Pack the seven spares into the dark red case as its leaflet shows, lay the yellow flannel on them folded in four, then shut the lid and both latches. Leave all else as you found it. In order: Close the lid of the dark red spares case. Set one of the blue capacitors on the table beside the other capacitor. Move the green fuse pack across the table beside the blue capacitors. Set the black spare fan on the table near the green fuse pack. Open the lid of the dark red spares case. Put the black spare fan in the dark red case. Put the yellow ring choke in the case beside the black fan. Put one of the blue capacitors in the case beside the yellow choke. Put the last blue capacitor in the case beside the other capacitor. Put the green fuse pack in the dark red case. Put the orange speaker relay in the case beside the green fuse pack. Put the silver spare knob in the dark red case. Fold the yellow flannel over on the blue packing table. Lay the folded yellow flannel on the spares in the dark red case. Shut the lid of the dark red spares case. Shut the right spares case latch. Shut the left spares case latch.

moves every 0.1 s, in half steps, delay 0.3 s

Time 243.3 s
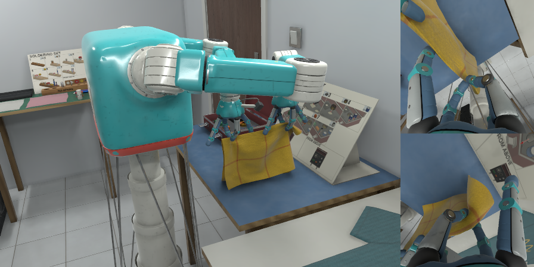C522 R561614519501600499546499411000t500495623i584500618m500508623r419500620e556557448 L517614503500600500546500411000t500506620i576500622m500495619r419500620e508559575

hold
hold
hold
hold
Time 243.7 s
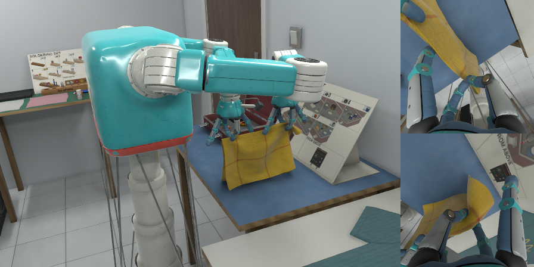C522 R561613519501600499546499411000t500495623i584500618m500508623r419500620e556557448 L517614503500600500546500411000t500506620i576500622m500495619r418500620e508559575

hold
hold
hold
hold
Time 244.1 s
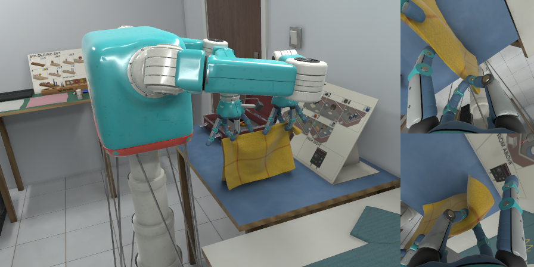C522 R561613519501600499546499411000t500495623i584500618m500508623r419500620e556557448 L517614503500600500546500411000t500506620i576500622m500495619r418500620e508559575

R494498517502500501500 L492498516
R489498538503500502500 L486500538
R483502558504500500500 L480504560e492514559
R476508570506500501500 L473510570
R474516573506500501500 L471516574
R474522573506500501500 L472522572
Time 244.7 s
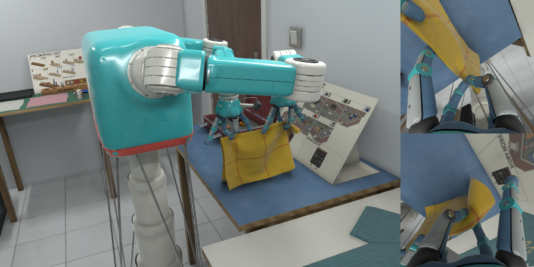C522 R560614523500600501546501411000t500495623i584500618m500508623r419500620e556557451 L516614507500600500546500411000t500506620i576500622m500495619r418500619e508559580

R472530572508500502500 L472530572
R474536569508500502500 L475536572
R478542564507500500500 L477542565
R478546559507498500500 L478548559
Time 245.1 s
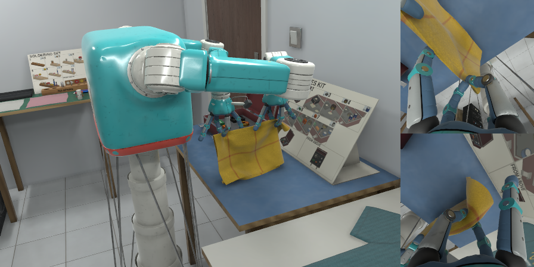C522 R555617539498600505545505411000t500495623i584500618m500507623r419500620e553560465 L511618523500600500546499411000t500506620i576500622m500495619r418500619e504563595

R479554553508498502500 L478556555
R483560548508500502500 L480560549
R485564540509500501500 L483566539
R487566532509500501500 L487568532
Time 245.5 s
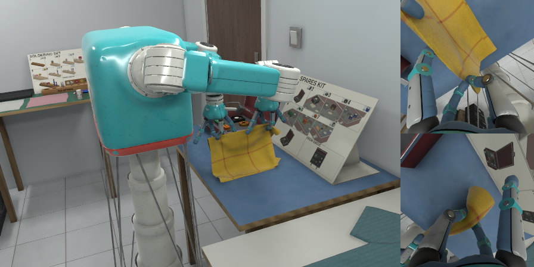C522 R550627554497599510546510412000t500495623i584500618m500507623r419500620e547566477 L506627537500600500546500411000t500506620i576500622m500495619r418500619e497567610

R492560521506500501500 L491564523
R494552510506500501500 L494556513500500500500
R497540505 L497544505
R497530501504500500500m500464467 L497532501m500527476r497500498
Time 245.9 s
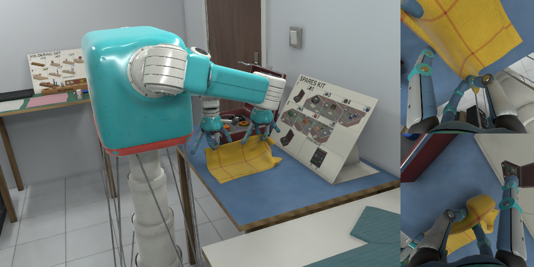C522 R547641563495599516545516412000t500495623i584500618m500507623r419500620e539573485 L503642547500600500546500411000t500506620i576500622m500495619r418500619e490574617

R498514499t500519485i504500497m500472477r494500496 L497514501t500485489i505500498m500520485r496500498
Rt500504495i507500495m500490492r488500491 L497502501t500498498i512500494m500504498r491500493
R500498500t500492500i512500491m500505500r489500492 Lt500508502i515500491m500492504r493500494
Rt500490501m500508501r486500489 Lt500509503i512500492m500489505r489500491
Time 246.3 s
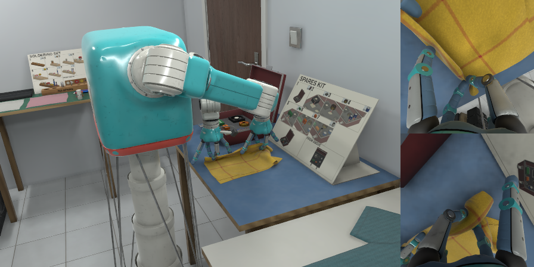C522 R546651565494598519545520413000t500495623i584500618m500507623r419500620e535578487 L502653549500600500546500411000t500506620i576500622m500495619r417500619e487579617

Rt500490502m500510502 Lt500508502i509500493m500488505
Rt500495501i503500497m500506501r493500494 Lt500503501i507500494m500494502
Rt500499500i503500497m500502501 Lm500498500
R498494499t500497500i503500497m500504500 L500494500t500503500m500496500
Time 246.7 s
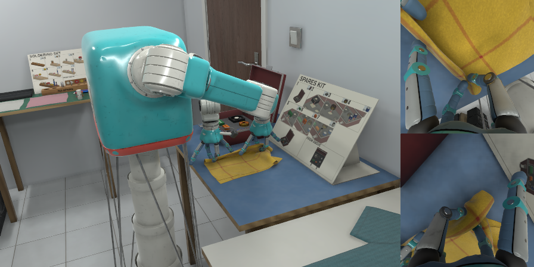C522 R547652565494598519545520413007t500489622i592500612m500510622r411500614e535579487 L502654549500600500546500411008t500512622i589500614m500490621r409500613e487580617

R498478499t500489500m500512500 L500476500t500511500m500489500
R499460497500502500500m500511500 L498456499500502500500t500511500m500489500
R503452488499510502500 L497448505500512500500
R507454476496520502500e526488469 L497450512500522500500
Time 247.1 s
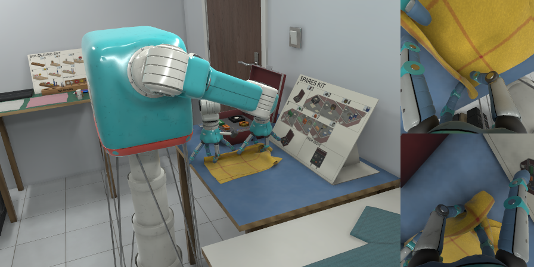C522 R546652565494598520545520413019t500484623i593500611m500516623r404500609e535579487 L502653549500600500546500411018t500516623i596500609m500484623r404500608e487580617

R507464469496528502500 L500462516500530500500
R506476464496532502500 L500474519500534500500
R505486461495534501500 L502484520500536500500
R503492460495534501500 L505492519499536502500
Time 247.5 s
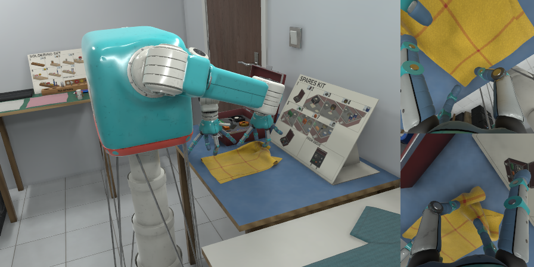C522 R547643562494598519538519410039t500473623i594500611m500526623r404500608e540575483 L502644550500600500538500407039t500527623i596500608m500474623r404500608e488573620

R498496461496534502500 L509496520500536500500
R495496462496534502500 L509496520500536500500
R494498464495534501500 L512496519500534500500
R491498464495534501500 L515498518500534500500
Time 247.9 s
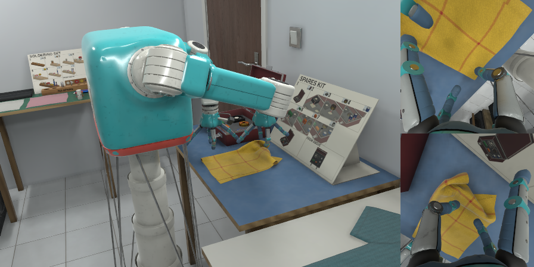C522 R549640554498599516514516402040t500473623i594500611m500527623r404500608e544575475 L503640555500600500512500401040t500527623i596500608m500473623r404500608e488567623

R490498466496532502500 L517500515498536499500
R488496467496532502500 L519498514498536499500
R486496468495534501500 L522496514500536500500
R485498470495534501500 L523498512500536500500
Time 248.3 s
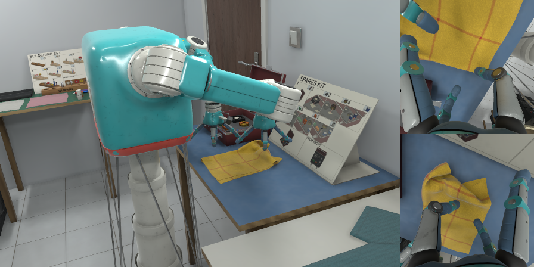C522 R548640546500599513489513401040t500473623i594500611m500527623r404500608e546576468 L506640559500600500485500401040t500527623i596500608m500473623r404500608e488563625

R483498471496534502500 L524498507500536500500
R481498474496534502500 L526498507500536500500
R481496477496534502500 L526498504500536500500
R479496480495534501500 L527498502498536499500
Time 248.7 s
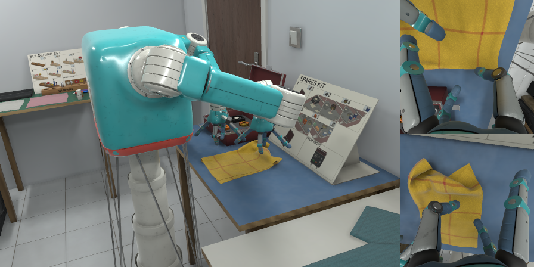C522 R546640539501600509464509407040t500473623i594500611m500527623r404500608e547578463 L511640562500600500459500409040t500527623i596500608m500473623r404500608e488560626

R478498482495532501500 L528496501498536499500
R479498485496532502500 L529496499500536500500
R480498488496532502500 L529498494500534500500e517490480
R478498489496532502500 L527498491500534500500
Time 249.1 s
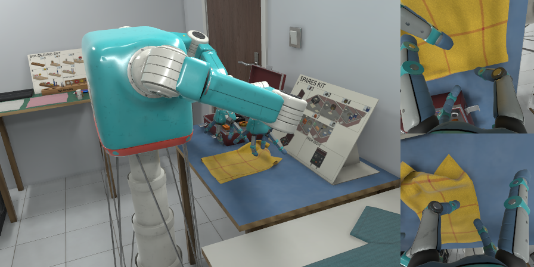C522 R542640534501600505441505419040t500473623i594500611m500527623r404500608e547580459 L517640563500600500436500423040t500527623i596500608m500473623r404500608e490558625

R481496493497528501500 L523498493500530500500
R484496495497522501500e492516502 L519498493500524500500
R488498497497518501500 L516496493498520499500
R492498498497514501500 L509496494498514499500
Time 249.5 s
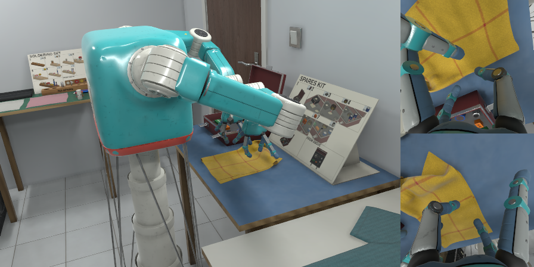C522 R537640531500600502423502436040t500473623i594500611m500527623r404500608e546582458 L523640562500600500418500443040t500527623i596500608m500473623r404500608e493555621

L505498496501508498500
R498498499500502500500
R498498499
hold
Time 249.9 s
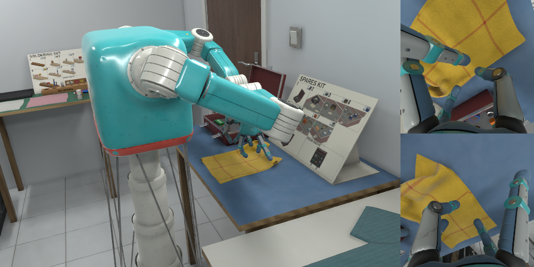C522 R535640530500600500415500447040t500473623i594500611m500527623r404500608e545585459 L527640561500600499410500456040t500527623i596500608m500473623r404500608e495555619

R499500502 L498500503500498500500
R501514510500496500500 L495512511500494500500
R505530519500494500500 L494526522500488500500
R505544519500494500500 L495540523500484500500
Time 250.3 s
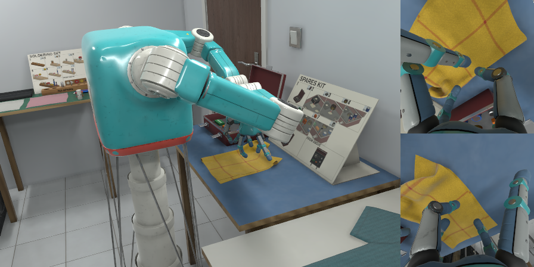C522 R535640530500600500414500448040t500473623i594500611m500527623r404500608e545585459 L527640561500600500409500458040t500527623i596500608m500473623r404500608e495555618

R503550511500494500500 L496548514500486500500
R501546503 L498544503500492500500
R498536499 L499536502
R497524501 L497526501
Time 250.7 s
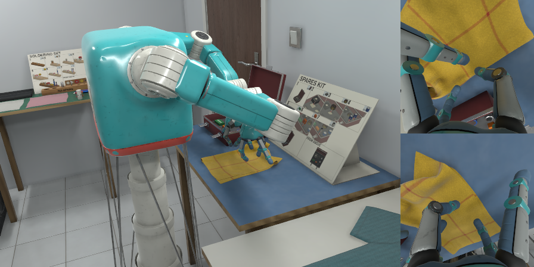C522 R536646533500600500416500446040t500473623i594500611m500527623r404500608e543586462 L527646565500600500413500450040t500527623i596500608m500473623r404500608e493559620

R498516499 L498516499
R498508499 L499506497
hold
hold
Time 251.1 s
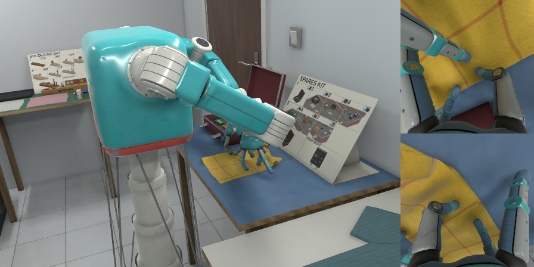C522 R536655534500600500417499444040t500473623i594500611m500527623r404500608e540590463 L526655565500600500415500447040t500527623i596500608m500473623r404500608e493565619

L499500502
hold
hold
Rt500504500i502500498m500497501 L498502499t500496500m500503501
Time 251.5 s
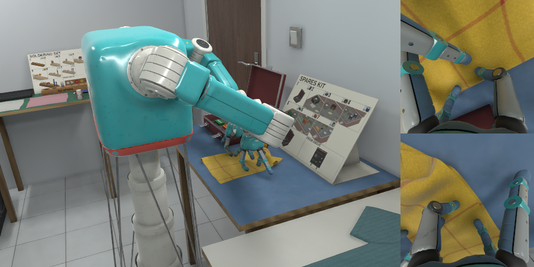C522 R536655534500600500417500444040t500473623i594500611m500527623r404500608e540590463 L527655565500600500415500447040t500527623i596500608m500474623r404500608e493565618

Rt500505500m500496500 Lt500495500m500504501
Rt500505500 L497502501t500495500
Rt500505500m500496500 Lt500495500m500505500
Rt500505500i503500497 Lt500495500m500505500
Rt500504500m500496500 Lt500495500m500505500
Rt500504501m500497501 Lt500495500m500504500
